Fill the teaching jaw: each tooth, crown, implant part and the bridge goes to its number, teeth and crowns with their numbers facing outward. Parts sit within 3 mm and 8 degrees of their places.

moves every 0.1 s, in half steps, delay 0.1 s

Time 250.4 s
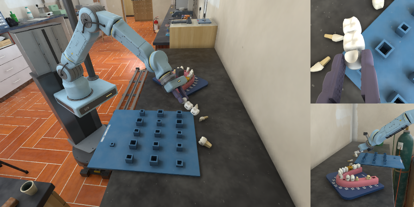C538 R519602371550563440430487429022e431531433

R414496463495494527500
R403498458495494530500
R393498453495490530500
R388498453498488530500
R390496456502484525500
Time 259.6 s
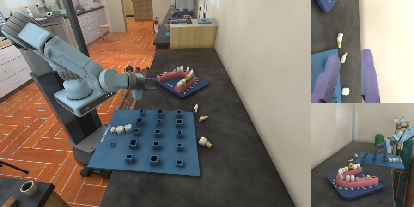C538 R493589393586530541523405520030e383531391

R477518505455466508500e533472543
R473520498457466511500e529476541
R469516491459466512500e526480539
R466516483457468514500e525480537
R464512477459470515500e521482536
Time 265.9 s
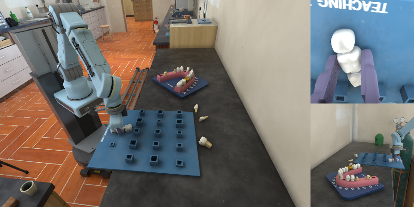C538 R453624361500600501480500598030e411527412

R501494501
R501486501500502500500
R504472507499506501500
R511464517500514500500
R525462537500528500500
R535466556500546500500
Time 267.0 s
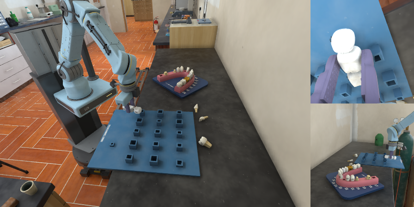C538 R467613383500600500542499591030e417520432

R557488590500574500500
R558490591499576501500
R558490594501578501500
R558490591501576501500
R557488590500576500500e530516574
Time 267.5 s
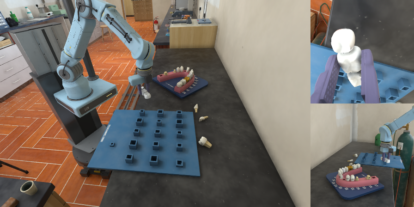C538 R483610408500600501592500539030e424521450

R558490594500578500500
R557492590500574500500
R555492588500574500500
R558494594501576501500
R557496590500576500500
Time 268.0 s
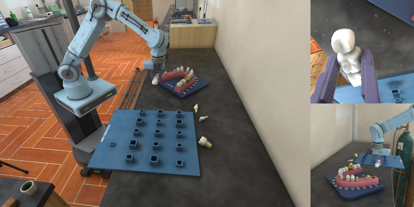C538 R498607434500600501595501468030e432527470

R558496591500578500500
R554496587500572500500
R550498580500566500500
R537504559500550500500
R522506534500530500500
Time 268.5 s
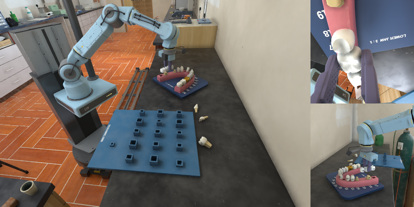C538 R513606458499600501552502415030e440538486

R508502511
R501500504500504500500
R500500500
hold
R500502500
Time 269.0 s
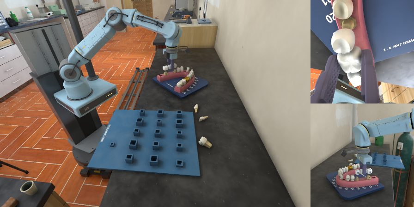C538 R516606463499600501539501408030e441542489

R500514500
R500526500
R500524500
R500516500
R500514500
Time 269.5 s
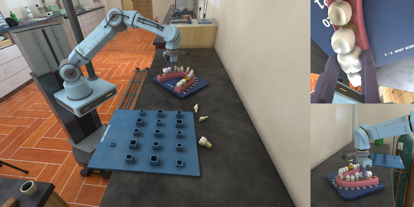C538 R516611463499600501539502408030e442543490

R500516500
R500512500
R500508500
hold
hold
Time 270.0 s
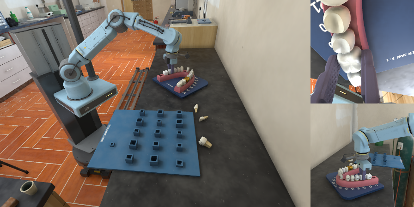C538 R517614463499600501540501408030e443544490

R500502500500498500510
R500502500500498500509
R500500500
hold
hold
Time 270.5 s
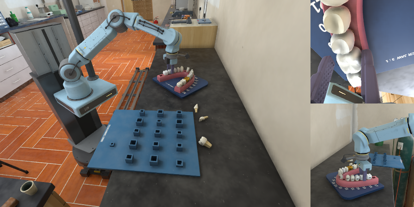C538 R517614463499600501540501409039e443544490

R501496499
R501490496
R502480493500502500500
R502470490
R505468473499506496500
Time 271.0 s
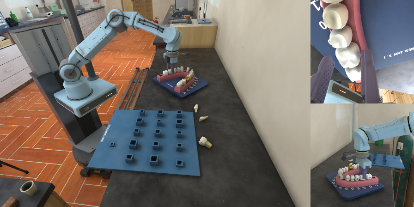C538 R517611462499600501540501408039e443544489

R508474451496512493500
R510484421493518490500
R514492400490522487500
R514494386489528486500
R517496383489528483500
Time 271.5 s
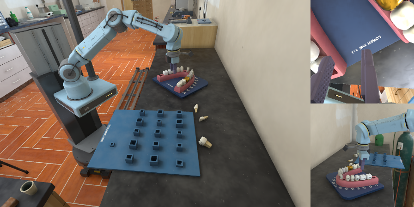C538 R520606442508600495525493403039e444542483

R516496381490528481500
R516496379492528480500
R517498380492528480500
R516502379492526480500
R514508383493526479500e521530447
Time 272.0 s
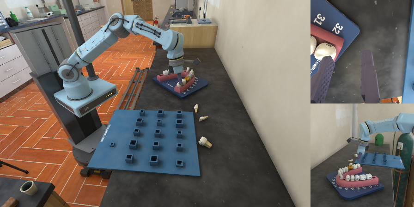C538 R524605409522596483496483402039e449546470

R514512383495526477500
R517514380495526477500
R514514380496526476500
R514514383496524476500
R514514380496526473500
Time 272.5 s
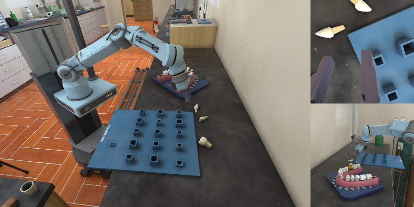C538 R528608377535589471468483407039e453555452

R514514380496524473500
R513514384498522475500
R512514386500522475500
R510514395500520475500
R508510422500514480500
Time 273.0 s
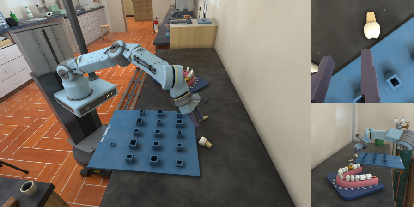C538 R531612345547579461444492417039e453569428

R506508452499508487500
R505504476499504493500
hold
hold
hold
hold
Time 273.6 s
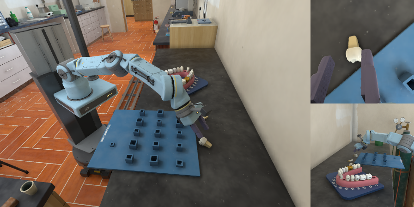C538 R532613335551575458439496421039e451577417

R490518510496498504500
R480534520491498508500
R487528515494498506500
R497514500
R506516489
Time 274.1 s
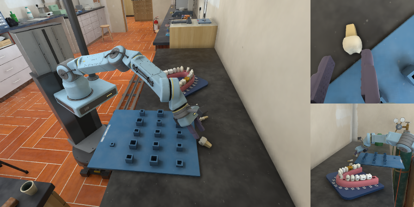C538 R530618338549575455441491420039e453574424

R511520489
R513520490
R511516492
R510512496
R508508500
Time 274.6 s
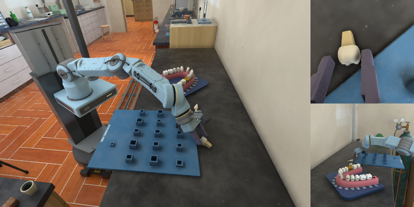C538 R533623335548575455441491420039e453581418

hold
hold
R500500500500500500461
R500500500
hold
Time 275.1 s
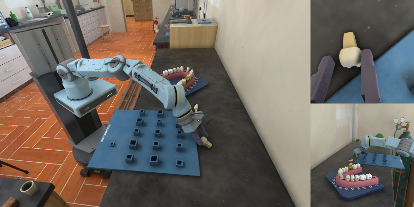C538 R534624335549575456441491420036e452583417

hold
hold
hold
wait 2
R500494500
R499488501
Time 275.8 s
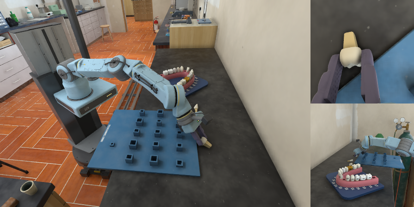C538 R533624335549575456441491420026e452583417

R498478510500494503500
R498474524498486507500
R494474548498472513500
R489480572501458518500
R487480590500446520500e498428549
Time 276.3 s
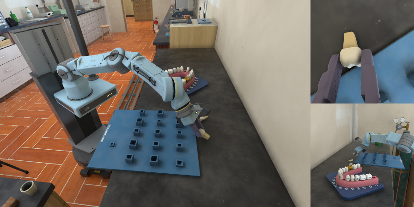C538 R532618343550578463455487412026e453575421

R486482600498438518500e492426549
R484482604498436516500
R482480604498436513500
R480480606497432508500
R482478604494430506500
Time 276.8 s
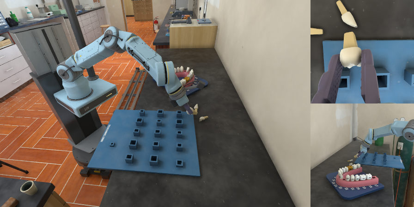C538 R528613371552585491514481403026e449555434

R482480599493432501500
R482478599490432496500
R479476596489434491500
R479478593487434490500
R477478589485434487500
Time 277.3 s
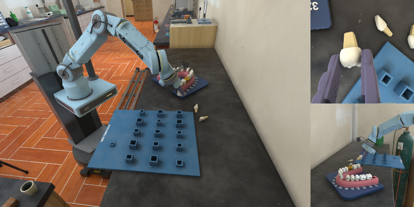C538 R523607398553583516568470433026e439537439

R478478586482434484500
R478480583480434480500
R476484579479436478500
R476488573475438477500
R476492573472438474500e470472512
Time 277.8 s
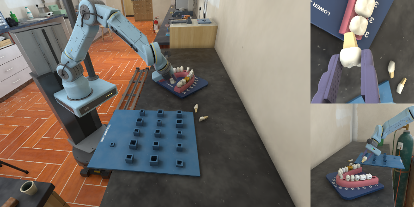C538 R516602421552579533585448490026e429526441

R478496569471438473500
R478496566468438473500
R477496559465440473500
R477496556465444473500
R478498555461442471500
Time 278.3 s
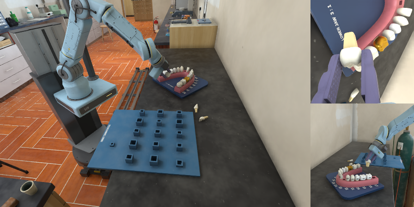C538 R510601439551577539557436552026e421519443

R477496551459444473500
R477498548457442472500
R478498546457442472500
R478498544455442474500
R478498541455444477500
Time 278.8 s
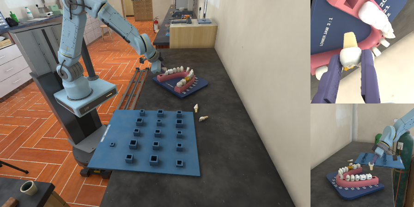C538 R504600452551578536501458591026e413514445

R478498538455446477500
R481498535458450480500
R485498525469462485500
R491500517479474490500
R496500507490488496500
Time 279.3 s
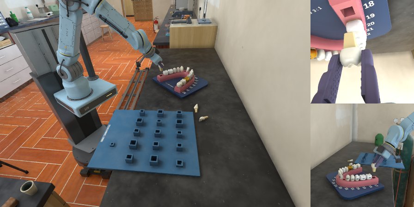C538 R499600461551581529455497589026e408511448

hold
hold
hold
R500516500
R500530500500502500500
R500536500
